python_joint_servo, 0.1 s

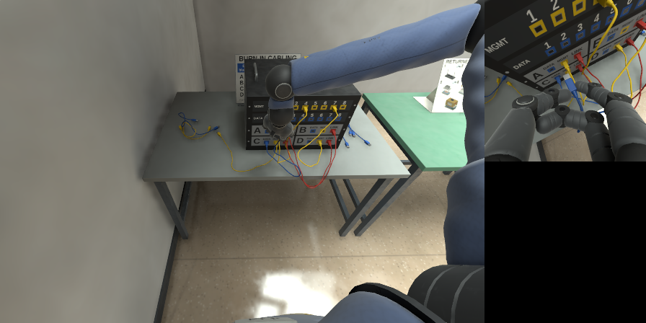R joints 108 46 -121 123 -75 -37 -58, 774 -327 1019, 58 -25 -78, -64 -73 -24, 0, tips 0 0 169, 15 26 178, -15 -24 120. Torso joints 756. Base. Head -14 46. Camera 135 -25 1572, 67 -16 -73, -24 -97 0
arm.servo_j([1.893, 0.805, -2.107, 2.151, -1.304, -0.653, -1.015])
arm.gripper.move(0.000)
arm.move_thumb(0.000, 0.000, 0.169)
arm.move_index(0.015, 0.026, 0.178)
arm.move_middle(-0.015, -0.024, 0.120)
torso.move(0.756)
base.move(0.000, 0.000, 0.000)
head.move(-0.239, 0.806)

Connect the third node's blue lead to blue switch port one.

arm.servo_j([1.877, 0.803, -2.105, 2.091, -1.262, -0.658, -1.105])
arm.move_thumb(0.000, 0.016, 0.157)
arm.move_index(0.015, 0.002, 0.169)
arm.move_middle(-0.015, -0.025, 0.119)
head.move(-0.238, 0.806)
